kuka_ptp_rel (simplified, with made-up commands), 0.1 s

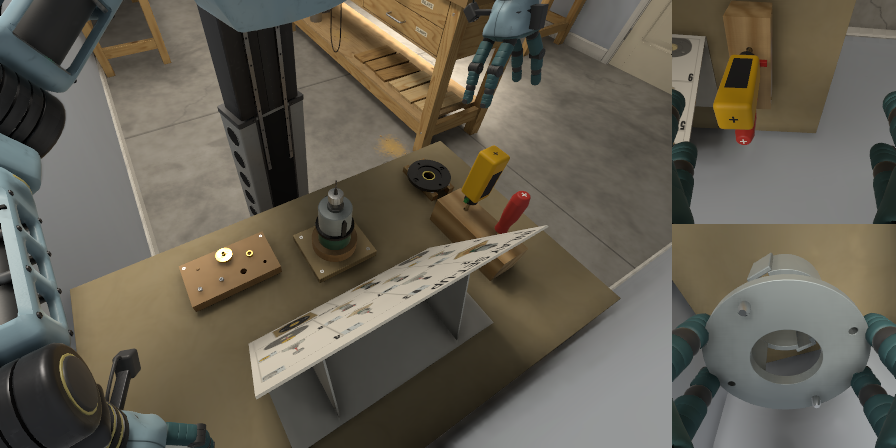R joints 37 60 -34 64 62 -78 -67, 506 -549 979, 12 -7 -99, 51 86 0, 83, tips 19 -47 131, 19 52 132, -19 50 132, -19 -49 132. L joints 64 61 -65 132 67 -90 -32, 426 182 1122, 30 -4 -95, 15 99 0, 112, tips 19 66 131, 19 -66 131, -19 -66 131, -19 66 131. Torso joints 855. Base. Camera 631 -408 1442, -43 42 -80, 67 74 2

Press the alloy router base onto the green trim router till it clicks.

R: PTP_REL {A1 -3.76, A2 4.78, A3 1.74, A4 7.25, A5 2.89, A6 -0.09, A7 4.63}
R: GRIP(68.1)
L: PTP_REL {A1 0.00, A2 -0.03, A3 -0.01, A4 -0.07, A5 0.00, A6 0.01, A7 -0.04}
